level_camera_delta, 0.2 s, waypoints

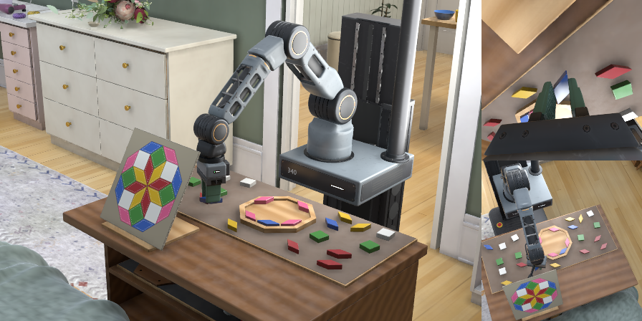R -71 793 1775, -1 100 0, -34 0 94, 24. Camera 861, 0 36 93, 100 -1 0

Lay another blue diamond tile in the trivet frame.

R534500495500480500494
